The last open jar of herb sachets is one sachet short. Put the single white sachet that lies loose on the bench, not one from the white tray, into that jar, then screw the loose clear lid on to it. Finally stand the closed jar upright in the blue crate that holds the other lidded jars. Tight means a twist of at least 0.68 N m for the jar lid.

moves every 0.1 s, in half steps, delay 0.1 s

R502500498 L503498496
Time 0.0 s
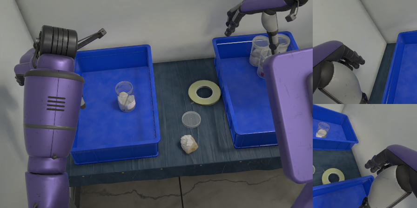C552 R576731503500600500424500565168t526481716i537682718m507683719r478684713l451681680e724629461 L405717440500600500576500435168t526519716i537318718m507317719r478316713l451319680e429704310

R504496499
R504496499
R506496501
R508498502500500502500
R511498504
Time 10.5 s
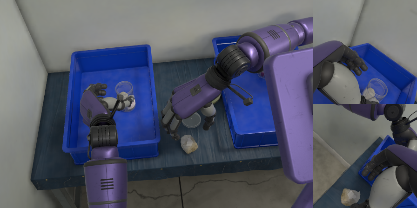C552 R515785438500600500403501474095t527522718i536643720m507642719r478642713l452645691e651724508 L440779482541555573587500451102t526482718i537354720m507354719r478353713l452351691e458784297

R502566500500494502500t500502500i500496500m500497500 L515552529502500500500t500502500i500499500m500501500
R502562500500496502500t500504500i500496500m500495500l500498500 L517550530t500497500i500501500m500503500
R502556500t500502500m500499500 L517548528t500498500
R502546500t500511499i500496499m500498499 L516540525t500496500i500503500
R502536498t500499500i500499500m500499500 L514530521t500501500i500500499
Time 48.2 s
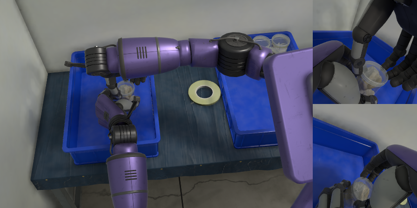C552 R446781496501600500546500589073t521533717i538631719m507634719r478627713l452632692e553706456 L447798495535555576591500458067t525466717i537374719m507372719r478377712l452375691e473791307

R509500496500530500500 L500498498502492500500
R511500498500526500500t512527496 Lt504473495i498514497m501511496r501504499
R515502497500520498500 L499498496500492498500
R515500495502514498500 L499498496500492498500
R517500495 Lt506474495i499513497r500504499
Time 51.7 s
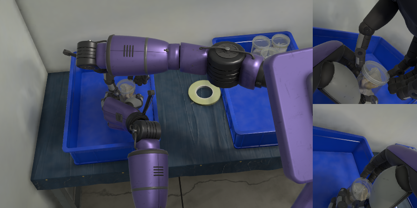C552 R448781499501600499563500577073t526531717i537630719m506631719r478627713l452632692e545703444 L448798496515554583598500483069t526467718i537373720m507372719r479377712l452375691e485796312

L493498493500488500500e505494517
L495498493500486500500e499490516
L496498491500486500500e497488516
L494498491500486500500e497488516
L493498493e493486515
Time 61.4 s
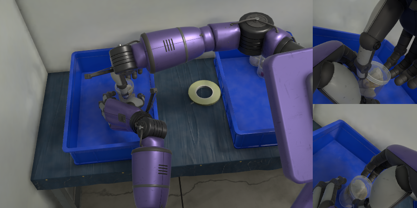C552 R447781497500600501488499599074t526534717i537635720m507632719r478629713l452632691e575704481 L447798495507554584600500491108t527486717i536351719m506351719r479356713l453350692e481794313

Ll500498500
Li501500500l499497499
Ll499497499
hold
hold
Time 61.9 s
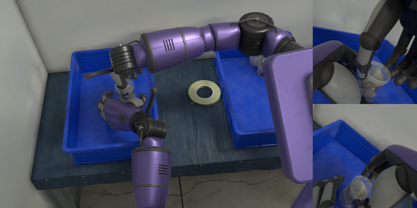C552 R447781497500600501488499599074t526533717i537635720m507632719r478628713l452632691e575704481 L447798495507554584600500491115t526489717i537348719m506347719r478347713l452343691e481794313

hold
hold
hold
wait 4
R502488498e481498484
R504472499
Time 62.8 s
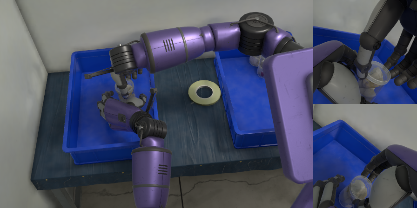C552 R447781497500600501488499599074t526533717i537635720m507632719r478628713l452632691e575703481 L447798495507554584600500491115t526489717i537348719m506347719r478347713l452343691e481794313

R506444499 L501492492
R511420498 L502486480
R511400498e488460490 L498476469
R511390498498502498500e483450483 L497468461
R513386498e481452480 L500462459
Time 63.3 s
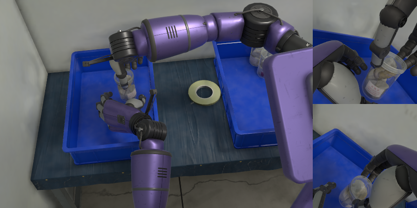C552 R449761498499600501489499599074t526533717i537635720m507632719r478628713l452632691e576693482 L446794489507554584600500492115t526489717i537348719m506347719r478347713l452343691e479795309

R516384499e487452483 L499454463
R538402501e504464499 L500452467
R569428503500502500500e532480522 L499450471
R595458506e557496541 L497446473
R611480507e572502548 L499446473e485488501
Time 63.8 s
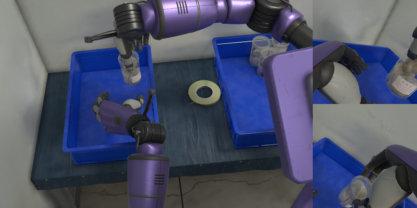C552 R462738498498600502490498599074t526533717i537635720m507632719r478628713l452632691e587682488 L445782481507554584600500492115t526489717i537348719m506347719r479347713l452343691e475794304

R613494507e579484544 L501452476e477486504
R613498507e579462533 L499460482e465480501
R615496508495502493500e578460527 L498470487e465476500
R615492508e577464523 L501484492
R615494508e578466519
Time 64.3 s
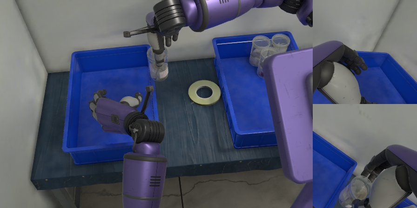C552 R492737501496600503490497599074t526533717i537635720m507632719r478628713l452632691e615673500 L445773476507554584600500492115t526489717i537348719m506347719r479347713l452343691e469791303

R614498510e574486518
R615496508e574502518
R615496506495502493500e576508517
R615496508 L502496498
R615496508495502493500
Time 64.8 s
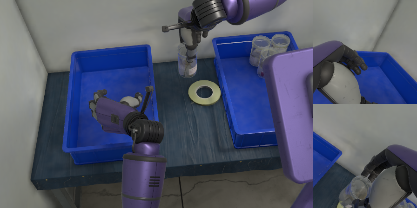C552 R521737503497600502490497599074t526533717i537635720m507632719r478628713l452632691e644671506 L445774476508554584600500491115t526489717i537348719m506347719r479347713l452343691e469791303

R615498508
R615498508
R615496506497502493500e580514499
R615496506e580516495
R613498505e581518491
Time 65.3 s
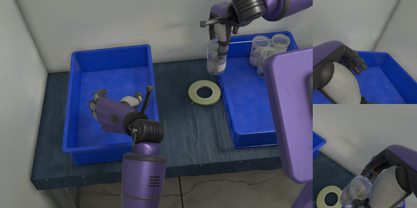C552 R551736505497600502491498600074t526533717i537635720m507632719r478628713l452632691e673676506 L445774476508554584600500491115t526489717i537348719m506347719r479347713l452343691e469791303

R613506507497504493500
R599530507
R573564504
R546594503
R526608501e506534503
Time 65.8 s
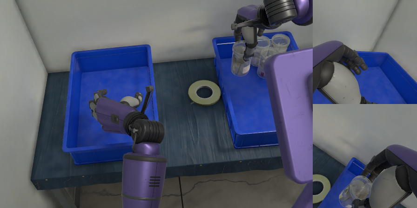C552 R573748507499600501492499600074t526533717i537635720m507632719r478628713l452632691e696686503 L445774476507554584600500491115t526489717i537348719m506347719r479347713l452343691e469791303

R516606499498502498500
R513598496
R511580498
R509558498
R507534497
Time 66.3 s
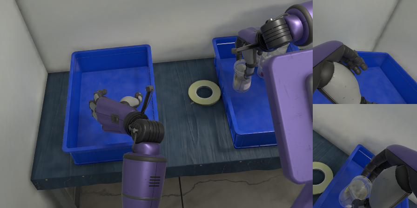C552 R576772507500600500492500600074t526533717i537635720m507632719r478628713l452632691e698694502 L445774476507554584600500491115t526489717i537348719m506347719r479347713l452343691e469792304

hold
hold
R500496498
hold
hold
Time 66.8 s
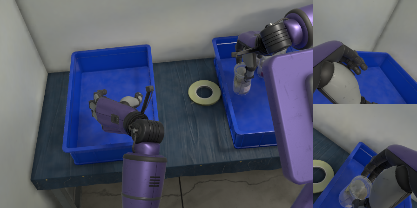C552 R576774507500600501493499600074t526533717i537635720m507632719r478628713l452632691e699695502 L445774476507554584600500491115t526489717i537348719m506347719r479347713l452343691e469792304

hold
hold
R505510497502500502500
R509522496503500505500
R509528496503500505500e493506503
R507522497
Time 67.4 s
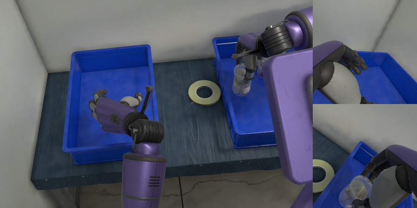C552 R577777507498600502493498600074t526533717i537635720m507632719r478628713l452632691e700696502 L445774476507554584600500491115t526489717i537348719m506347719r479347713l452343691e469791303

R503518496
R503518496
R502510500
hold
hold
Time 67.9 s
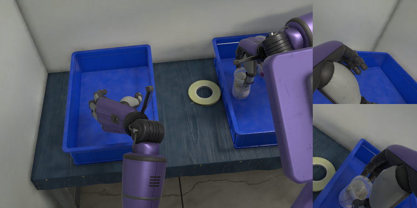C552 R577782507497600502493498600074t526533717i537635720m507632719r478628713l452632691e701697502 L445774476507554584600500491115t526489717i537348719m506347719r479347713l452343691e469791303

hold
Rt502513499i499489499m501496499
Rt501504500i500496500m500498500
Rt500499500i500501500m500501500r500501500l500501500
Rt500498500i500502500m500502500r500503500l500503500
Rt500497500i500503500m500504500r500504500l500504500
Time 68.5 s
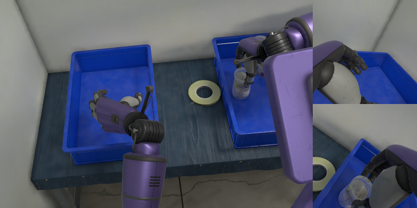C552 R577782507497600502493498600078t526531718i537637720m507634719r478629713l452633691e701697502 L445774476507554584600500491115t526489717i537348719m506347719r479347713l452343691e469791303

R500496498t500496500i500504500m500504500r500505500l500505500
R500486498t500487500i500512500m500511500r500516500l501511500
R502476498t500487500i500510500m500511500r500517500l500516500
R502470498i500505500l500512500
R502466498l500506500
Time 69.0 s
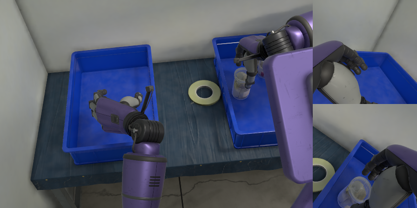C552 R577778507497600502493497600104t526517718i537648720m507646719r478648713l452651691e701696501 L445774476507554584600500491115t526489717i537348719m506347719r479347713l452343691e469791303

R500458498500500500500m500501500
R500448498
R500430498
R502418498e478472506
R502416498e477468506
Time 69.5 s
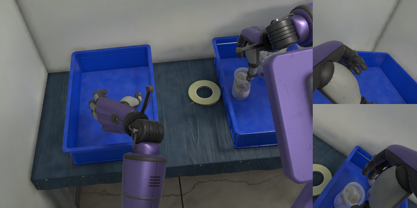C552 R577763507497600503493497600105t526516718i537647720m507647719r478649713l452652691e702692501 L445774476507554584600500491115t526489717i537348719m506347719r479347713l452343691e470791303

R500424500
R500444500
R500460502
R502478498
R501492496
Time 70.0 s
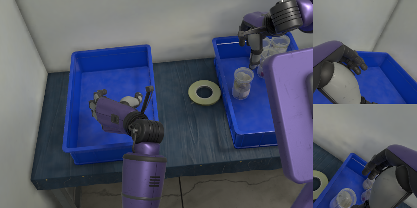C552 R577749507497600502493498600105t526516718i537647720m507647719r478649713l452652691e701688501 L445773476507554584600500491115t526489717i537348719m507347719r479347713l452343691e469791303

hold
hold
hold
hold
hold
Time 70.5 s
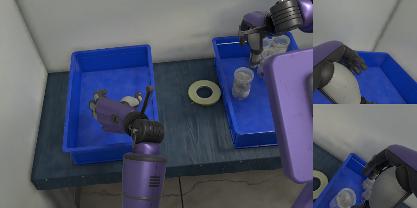C552 R577750507497600502493497600105t526516718i537647720m507647719r478649713l452652691e701688501 L445774476507554584600500491115t526489717i537348719m507347719r479347713l452343691e469791303

hold
hold
hold
R502498498
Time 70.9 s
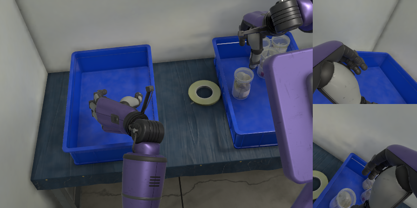C552 R577750507497600502493497600105t526516718i537647720m507647719r478649713l452652691e701688501 L445774476507554584600500491115t526489717i537348719m507347719r479347713l452343691e469791303

done
